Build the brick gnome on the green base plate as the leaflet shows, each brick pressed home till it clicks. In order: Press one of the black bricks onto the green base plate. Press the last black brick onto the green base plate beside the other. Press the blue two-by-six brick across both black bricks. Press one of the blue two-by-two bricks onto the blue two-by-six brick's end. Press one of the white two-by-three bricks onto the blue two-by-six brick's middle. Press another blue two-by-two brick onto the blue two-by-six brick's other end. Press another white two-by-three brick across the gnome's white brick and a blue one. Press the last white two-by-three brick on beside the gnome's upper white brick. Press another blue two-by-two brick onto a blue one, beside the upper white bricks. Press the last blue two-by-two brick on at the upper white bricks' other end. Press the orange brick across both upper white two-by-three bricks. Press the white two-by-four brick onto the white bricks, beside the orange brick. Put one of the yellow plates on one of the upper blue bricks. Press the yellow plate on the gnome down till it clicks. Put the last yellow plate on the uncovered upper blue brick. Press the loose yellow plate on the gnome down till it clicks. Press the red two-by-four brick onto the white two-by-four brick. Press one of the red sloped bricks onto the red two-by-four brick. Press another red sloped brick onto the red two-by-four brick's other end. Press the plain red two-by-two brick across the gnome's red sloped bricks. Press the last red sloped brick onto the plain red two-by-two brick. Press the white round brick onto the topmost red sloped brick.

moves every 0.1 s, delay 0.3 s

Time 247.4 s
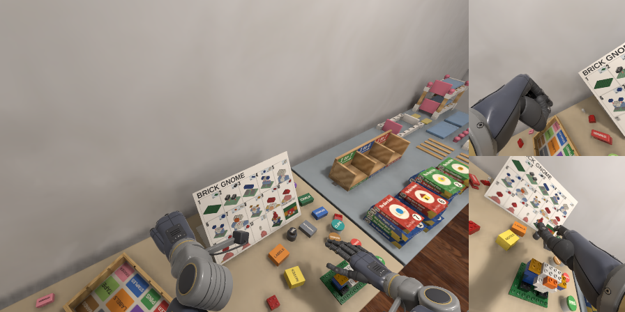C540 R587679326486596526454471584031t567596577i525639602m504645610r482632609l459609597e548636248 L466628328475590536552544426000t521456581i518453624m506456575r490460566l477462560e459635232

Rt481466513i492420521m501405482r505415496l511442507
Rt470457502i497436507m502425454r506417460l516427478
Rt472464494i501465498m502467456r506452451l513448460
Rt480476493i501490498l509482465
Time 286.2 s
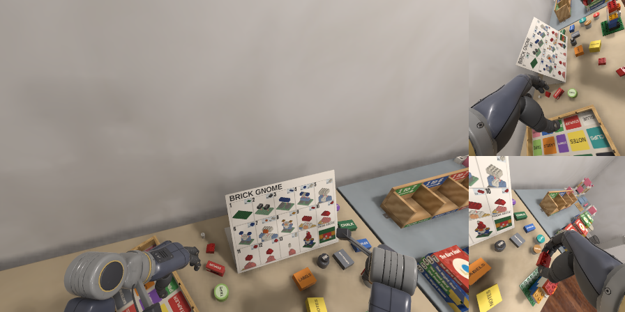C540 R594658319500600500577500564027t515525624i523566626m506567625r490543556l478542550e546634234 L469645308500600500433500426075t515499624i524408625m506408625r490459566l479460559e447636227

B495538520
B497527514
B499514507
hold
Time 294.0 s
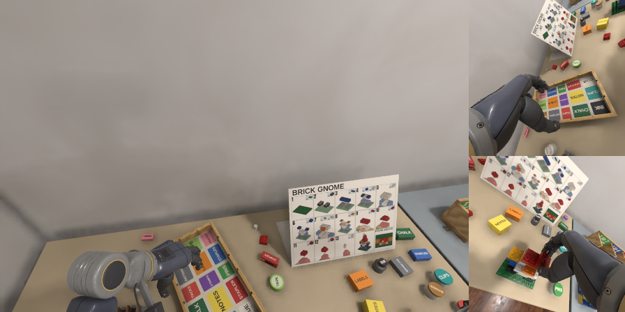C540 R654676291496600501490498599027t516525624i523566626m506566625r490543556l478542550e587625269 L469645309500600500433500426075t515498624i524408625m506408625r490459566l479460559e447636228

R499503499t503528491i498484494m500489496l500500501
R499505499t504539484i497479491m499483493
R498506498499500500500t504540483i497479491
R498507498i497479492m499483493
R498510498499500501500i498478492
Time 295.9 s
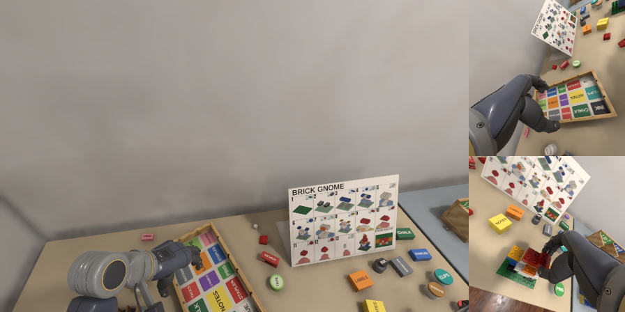C540 R654678291496600501490499599032t515522624i523569625m506569625r490543556l478542551e587625269 L469645309500600500433500426075t515498624i524408625m506408625r490459566l479460559e447636228

R483478510l501499504
R471479517500501500500m501500500r500500502l501499503
R461480524501502500500r500500502l500500502
R455482527501502500500r500500502
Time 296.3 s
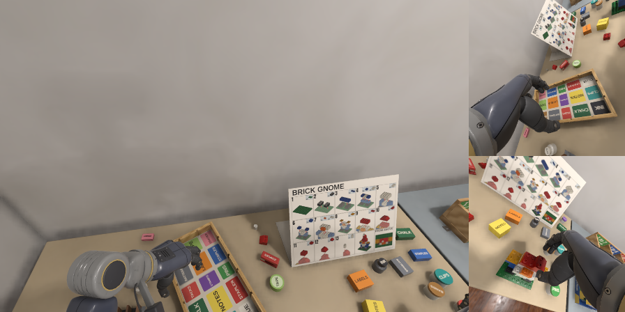C540 R652670293496600501490499599048t515515624i523578625m506578625r490540561l478540555e586625270 L469645309500600500433500426075t515498624i524408625m506408625r490459566l479460559e447636228

R454484528500502500500r500500502
R454486528500502500500r500500502
R454487528500502500500
R454487528500503500500
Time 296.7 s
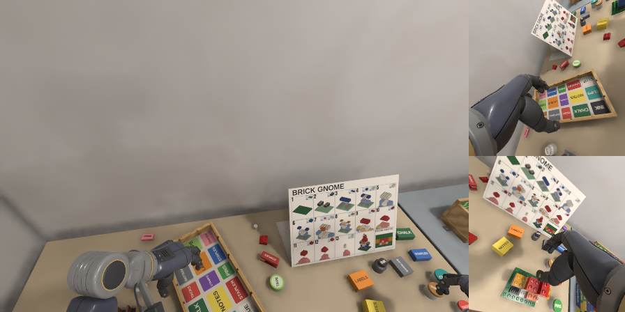C540 R637662302497600501492499600048t515515624i523578625m507578625r490540564l478539559e572631270 L469645309500600500433500426075t515498624i524408625m506408625r490459566l479460559e447636228

R455486528
R454486528501502500500
R454487528501503500500
R455487528500503501500
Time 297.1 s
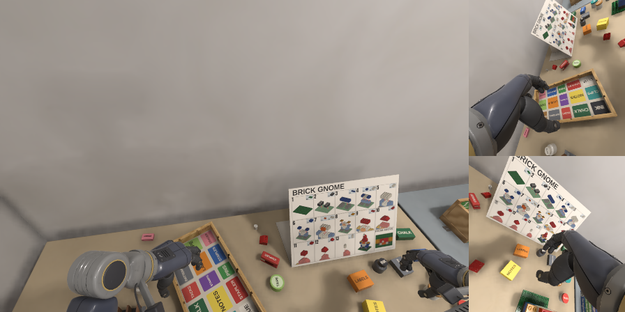C540 R617656315498600500496500600048t515515624i523578625m507578625r490540566l478539559e558635263 L470645309500600500433500426075t515498624i524408625m506408625r490459566l479460559e447636228

R455486529500503501500
R454486529500503500500
R454487528500503500500
R455487528501503500500
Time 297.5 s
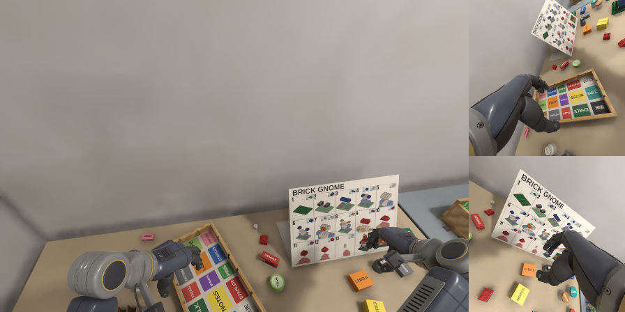C540 R597650327498600501499499600048t515515624i523578625m507578625r490540566l478539559e552636256 L470645309500600500433500426075t515498624i524408625m506408625r490459566l479460559e447636228

R455486528501503500500
R454485528500503500500
R455486528500503500500
R456489527500503500500
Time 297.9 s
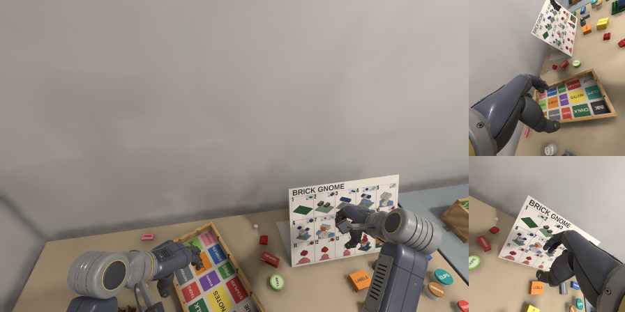C540 R577644340498600500504500600048t515515624i523578625m507578625r490540566l478539559e552636256 L470645309500600500433500426075t515498624i524408625m506408625r490459566l479460559e447636227

R458492526500503500500
R463497523
R468504520500502500500
R472513517500502500500
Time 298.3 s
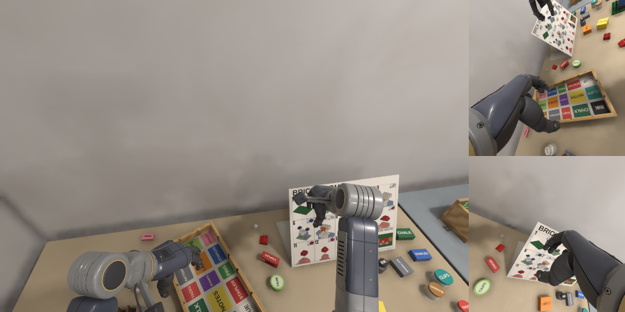C540 R558639353499600500508500600048t515515624i523578625m507578625r490540566l478539559e552635266 L470645309500600500433500426075t515498624i524408625m506408625r490459566l479460559e447636227

R475522515501502500500
R478530513501502500500
R481538510500502500500
R485544508500502500500
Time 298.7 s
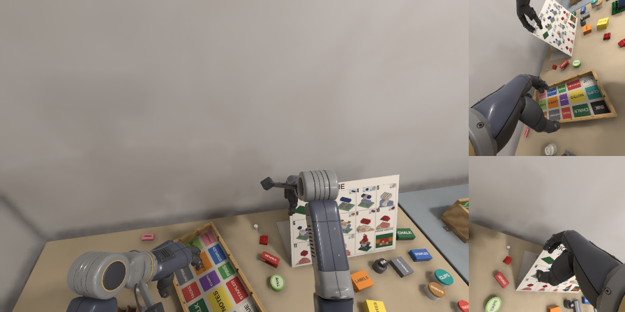C540 R543641362499600500512500599048t515515624i523578625m507578625r490540566l478539559e549633272 L470645308500600500433500426075t515498624i524408625m506408625r490459566l479460559e447636227

R488549507501502500500
R491553505501502500500
R494554503500502500500
R496554501500502500500
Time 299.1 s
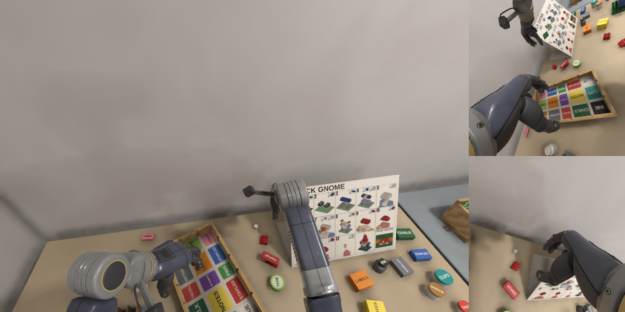C540 R534657367499600500515501599048t515515624i523578625m507578625r490540566l478539559e548633270 L470645308500600500433500426075t515498624i524408625m506408625r490459566l479460559e447636227

R498552500501502500500
R499545500501502500500
R500535500
R500523500
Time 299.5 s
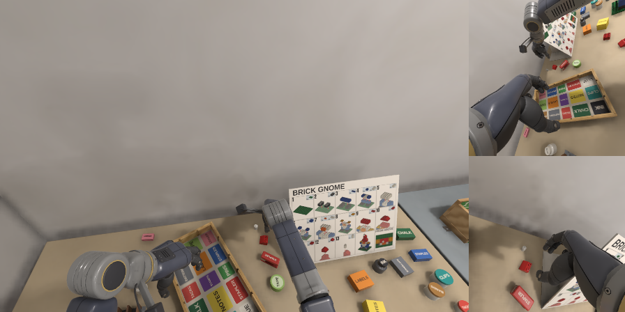C540 R531681369500600499518501598048t515515624i523578625m507578625r490540566l478539559e548634268 L470645309500600500433500426075t515498624i524408625m506408625r490459566l479460559e447636227

R500514499
R500506499
hold
hold
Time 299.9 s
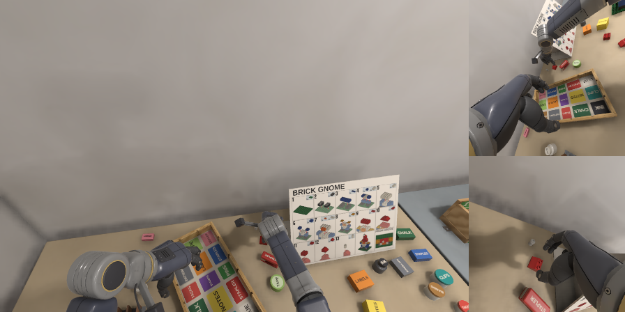C540 R531697370500600500519500598048t515515624i523578625m507578625r490540566l478539559e548634269 L470645308500600500433500426075t515498624i524408625m506408625r490459566l479460559e447636227

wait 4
R501500499
hold
hold
R501499499
hold
R500501499
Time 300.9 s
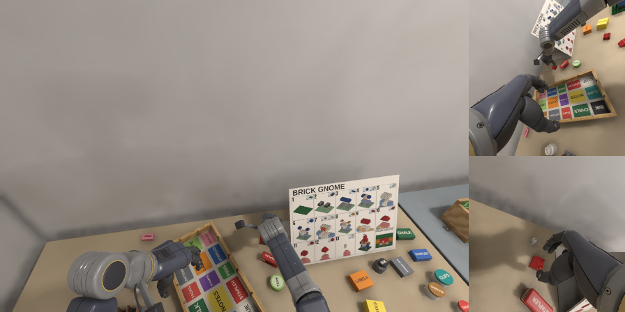C540 R531699370500600500519500598048t515515624i523578625m507578625r490540566l478539559e548634269 L470645309500600500433500426075t515498624i524408625m506408625r490459566l479460559e447636227

R501508499
R501516498500499500500
R501519498
R501516499
R500509499
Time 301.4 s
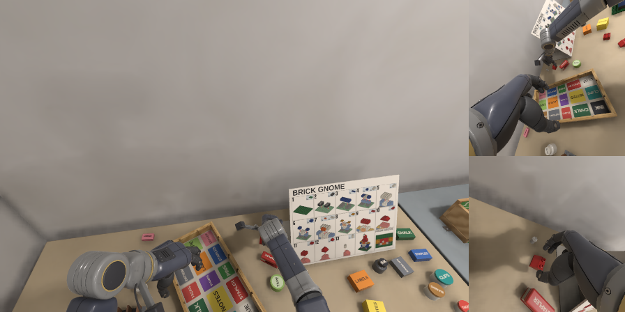C540 R531701370500600500519500598048t515515624i523578625m507578625r490540566l478539559e548634269 L470645309500600500433500426075t515498624i524408625m506408625r490459566l479460559e447636227

hold
hold
hold
Rt500505500i500495500m500495500
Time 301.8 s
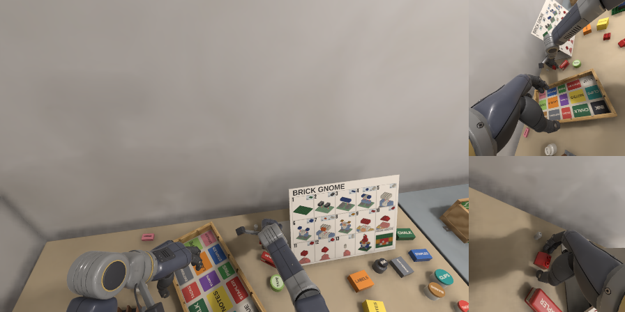C540 R531707369500600500518500598048t515515624i523578625m507578625r490540566l478539559e548633271 L470645308500600500433500426075t515498624i524408625m506408625r490459566l479460559e447636227

hold
Rt500505500i500495500m500495500
Rt500504500i500495500m500495500
Rt500504500i500496500m500495500
Rt500504500i500495500m500495500
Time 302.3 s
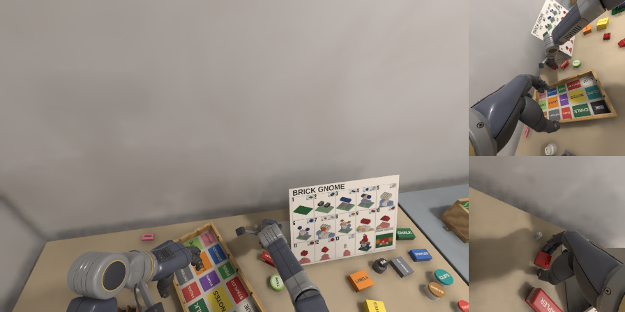C540 R531707369500600500518500598040t515519624i523573625m507573625r490540566l478539559e548633271 L470645308500600500433500426075t515498624i524408625m506408625r490459566l479460559e447636227

Rt500504500i500495500m500495500
Rt500501500i500495500m500495500
Rt500503500i500499500m500499500
Rt501511498i500497499m499497499r500500498l501500499
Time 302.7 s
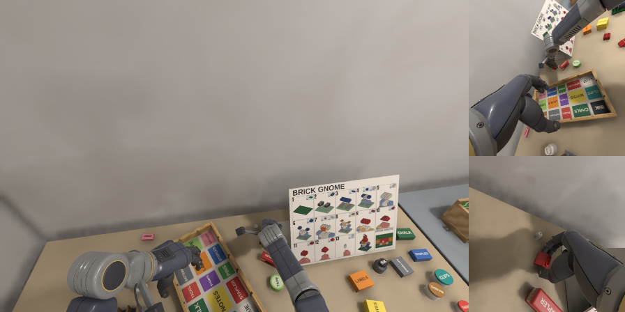C540 R531707369500600500518500598030t515523624i524568625m507568625r490540566l478539559e548633271 L470645309500600500433500426075t515498624i524408625m506408625r490459566l479460559e447636227

Rt501518495i499495498m499495497r500500497l501500497
Rt501518495i499493498m499493497
Rt501518496i499490498m500490497r500500497l501500497
Rt501516496m500490497r500500497
Rl500500498
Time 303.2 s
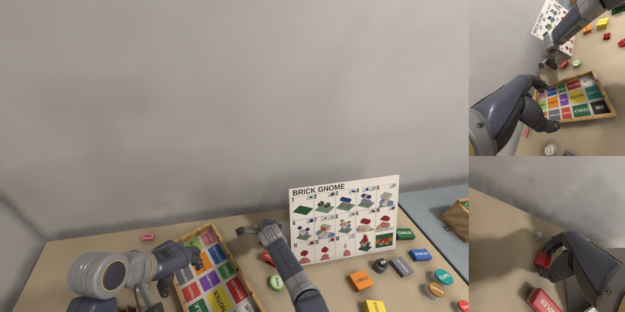C540 R531707369500600500518500598027t515525624i524567625m506567625r490540564l479539558e548633271 L470645309500600500433500426075t515498624i524408625m506408625r490459566l479461559e447636227

Rt502518495r500500497l500500498
hold
Rr500501497l500501498
R500494499
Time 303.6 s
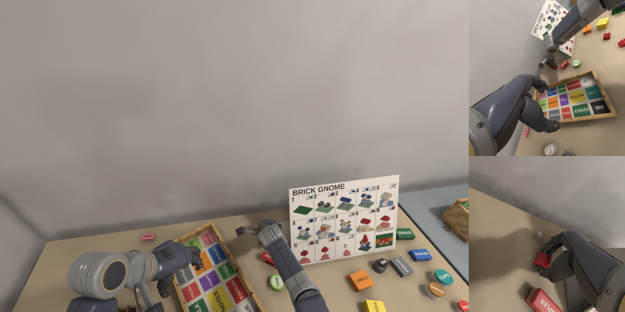C540 R531707369500600500518500598027t515525624i524566626m506566625r491540560l479540554e548633271 L470645309500600500433500426075t515498624i524408625m506408625r490459566l479460559e447636227

R500483499
R500470500r499501499l500501499
R500458500
R500450499
R500448499r500502499l500501499
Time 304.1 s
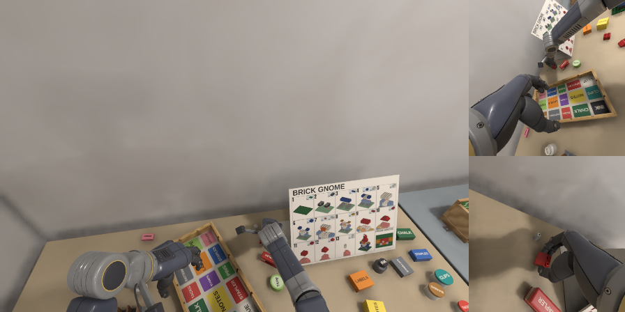C540 R531704369500600500518500598027t515525624i524566626m506566625r491541557l479541552e548633269 L470645308500600500433500426075t515498624i524408625m506408625r490459566l479460559e447636227

R500448500
R500448500
R500448499
R500448499
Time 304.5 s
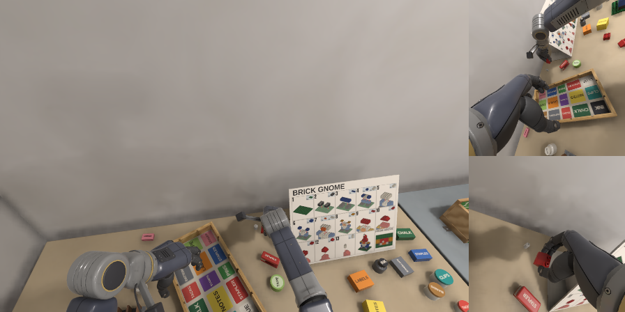C540 R531684369500600500519500598027t515525624i524566626m506566625r490542556l478542551e548634267 L470645309500600500433500426075t515498624i524408625m506408625r490459566l479460559e447636227

R500451499
R500455499
R500463499
R500472500
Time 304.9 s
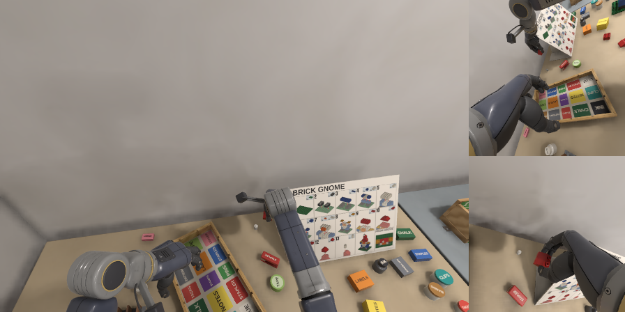C540 R531661369500600500519500598027t515525624i524566626m506566625r490543556l478542551e548633271 L470645309500600500433500426075t515498624i524408625m506408625r490459566l479460559e447636227

R500483499
R500492499
hold
hold
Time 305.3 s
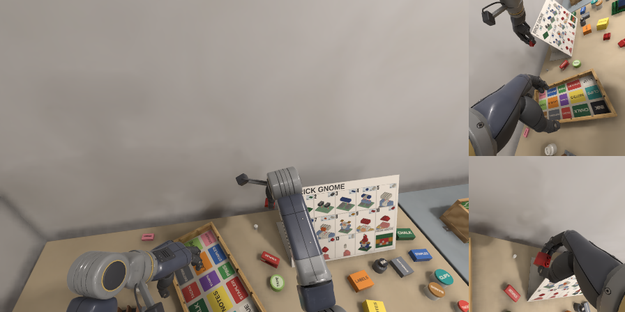C540 R531645369500600500519500598027t515525624i524566626m506566625r490543556l478542551e546631277 L470645309500600500433500426075t515498624i524408625m506408625r490459566l479460559e447636227

hold
B498498497
B493490488
B485479475
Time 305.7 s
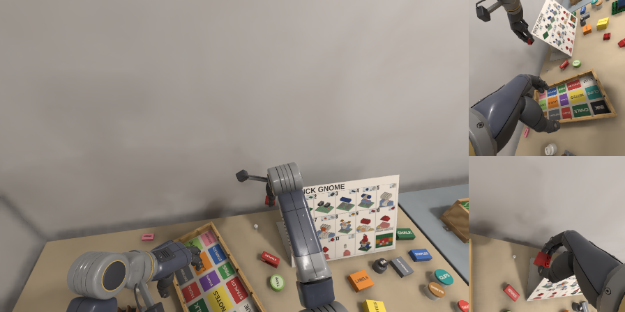C540 R531643369500600500519500598027t515525624i524566626m506566625r490543556l478542551e546630278 L470645308500600500433500426075t515498624i524408625m506408625r490459566l479460559e447636227

B476469462
B469461452
B465455445
B463452441
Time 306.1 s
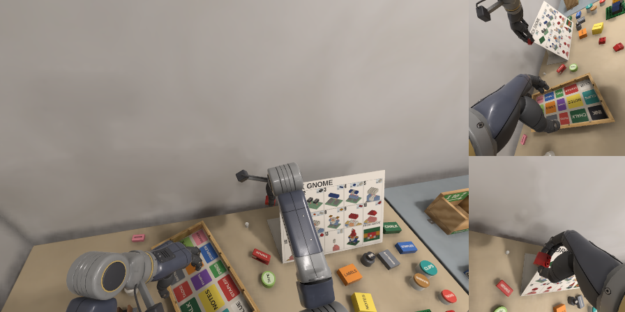C540 R533643369501600500518500598027t515525624i524566626m506566625r490543556l478542551e546630278 L471645308501600500433500426075t515499624i524408625m506408625r490459566l479460559e448636226

B462452441
B463454443
B467459449
R498499499 B474466457
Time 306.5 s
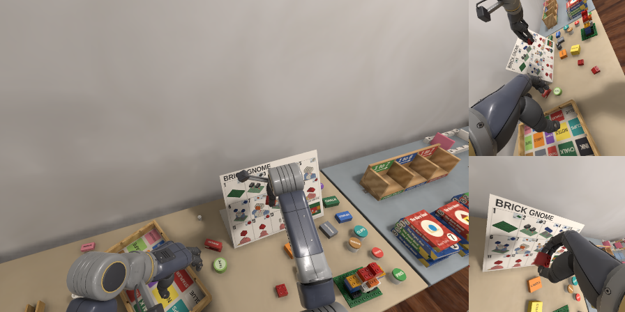C540 R531643369500600500519500598027t515525624i524566626m506566625r490543556l478542551e541631280 L469645308500600500433500426075t515498624i524408625m506408625r490459566l479460559e442636227

B481475468
B488485481
hold
hold
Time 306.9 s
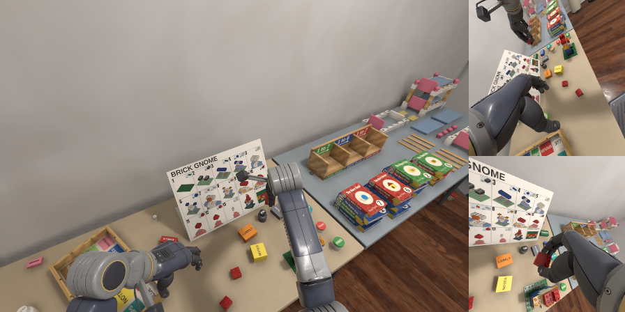C540 R530643370499600500519500598027t515525624i524566626m506566625r490543556l478542551e541631280 L469645309499600500433500426075t515498624i524408625m506408625r490459566l479460559e443636228

hold
hold
R504499497500500500500
R504499497
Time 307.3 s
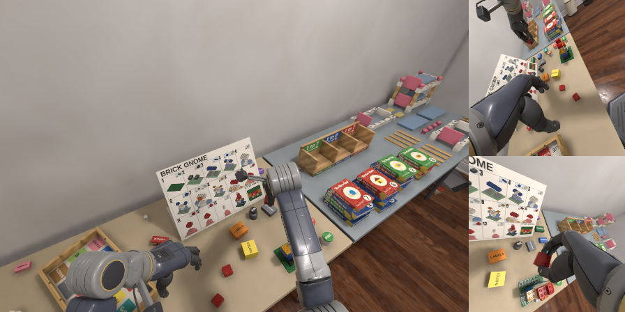C540 R531643370500600500518500598027t515525624i524566626m506566625r490543556l478542551e546630278 L469645309500600500433500426075t515498624i524408625m506408625r490459566l479460559e447636227

hold
hold
Rt501517496i498490497
hold
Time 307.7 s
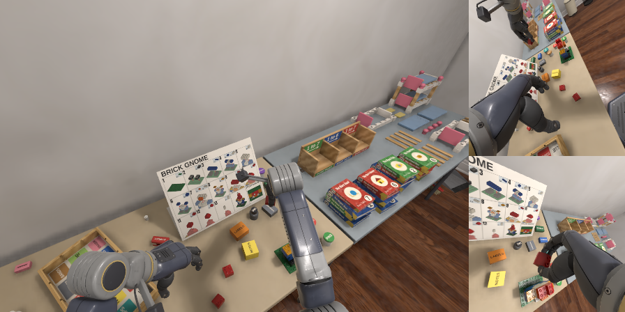C540 R531643369500600500518500598027t515525624i524566626m506566625r490543556l478542551e545631278 L470645308500600500433500426075t515498624i524408625m506408625r490459566l479460559e446636227

R502501498500499500500
R510505493500496500500
R517510490500492500500
R519514487501488500500
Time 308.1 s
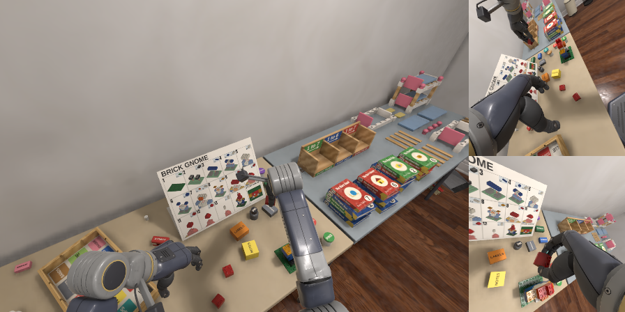C540 R532643369500600500518500598027t515525624i523566625m506566625r490543556l478542551e546630278 L470645308500600500433500426075t515498624i524408625m506408625r490459566l479460559e447636227

R520517487501485500500
R519517487500483500500
R518515488500483500500
R517515488500483500500
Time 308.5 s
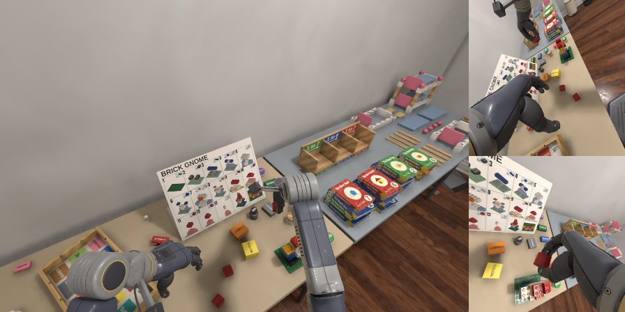C540 R538649365500600500504500600027t515524624i523566625m506566625r490543556l478542551e549633272 L470645308500600500433500426075t515498624i524408625m506408625r490459566l479460559e447636227

R517516488500483500500
R517517488500483500500
R518517488500483500500
R517518488500485500500
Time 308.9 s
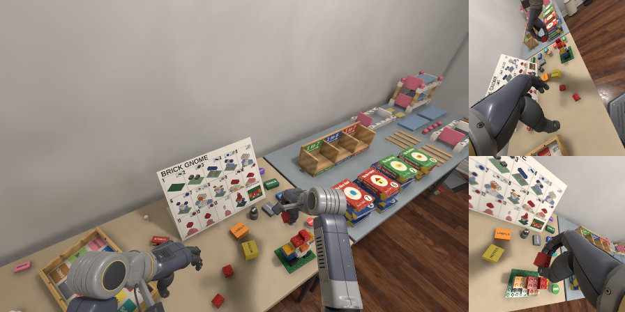C540 R546656361500600500478500598027t515524624i523566625m506566625r490543556l478542551e552635265 L470645309500600500433500426075t515498624i524408625m506408625r490459566l479460559e447636227

R515518490500487500500
R510517492500492500500
R506514495500496500500
R502509497
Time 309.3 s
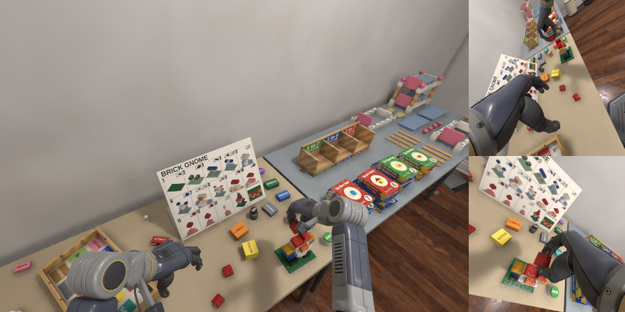C540 R553664356500600500456500590027t515524624i523566625m506566625r490543556l478542551e553635262 L470645309500600500433500426075t515498624i524408625m506408625r490459566l479460559e447636227

R500505499
hold
hold
hold
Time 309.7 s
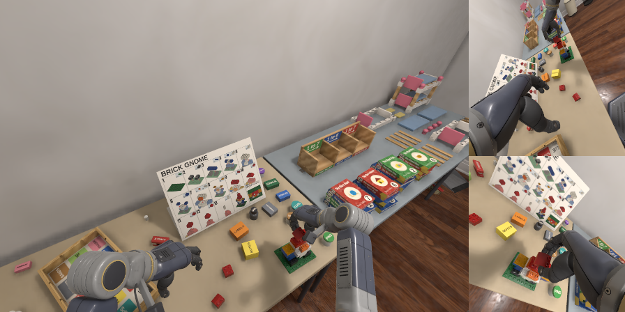C540 R556669354500600500451500587027t515524624i523566625m506566625r490543556l478542551e553635261 L470645309500600500433500426075t515498624i524408625m506408625r490459566l479460559e447636227

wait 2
R501504499500499500500
R501510499500498501500
R502512500
R502511500
R501507500
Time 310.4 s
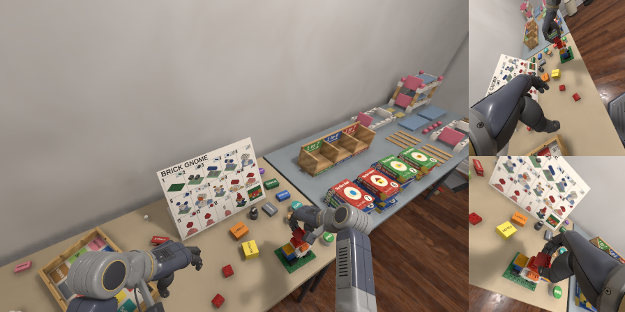C540 R556670355500600500450500587027t515524624i523566625m506566625r490543556l478542551e553635261 L470645309500600500433500426075t515498624i524408625m506408625r490459566l479460559e447636227

R500504499
R500503499
R500503499
hold
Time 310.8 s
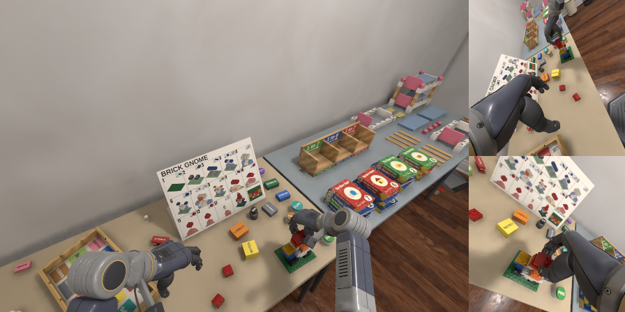C540 R556675355499600500449500586027t515524624i523566625m506566625r490543556l478542551e553635261 L470645309500600500433500426075t515498624i524408625m506408625r490459566l479460559e447636227

hold
hold
R500503498499500500500t502528491i498486496m499487495r500500501l500499501
R500505498t504539484i498480493m499482492
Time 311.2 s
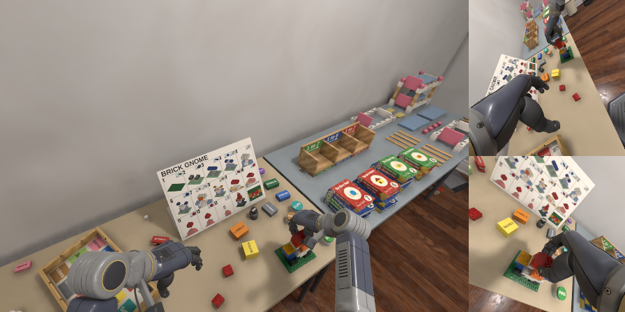C540 R557676355499600500449499586027t515524624i523566625m506566625r490543556l478542551e553635261 L470645309500600500433500426075t515498624i524408625m506408625r490459566l479460559e447636228

R500507498t504540483i498480492m499481491
R500509497499499500500i498479492m499480491r500500499l501500500
R500512496498499500500t504540483
R500514495
hold
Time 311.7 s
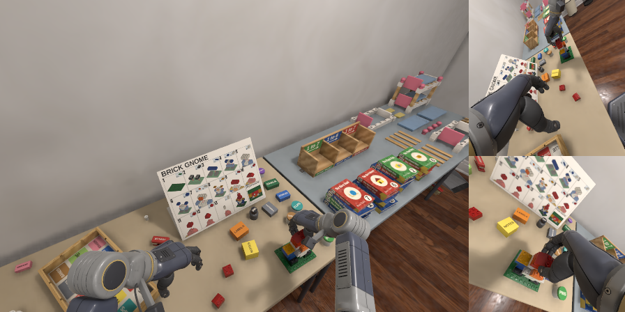C540 R557677355499600500449500586025t515525624i524565625m506565625r490543557l478541552e553635261 L470645309500600500433500426075t515498624i524408625m506408625r490459566l479460559e447636228

R500514495
R500514495
hold
hold
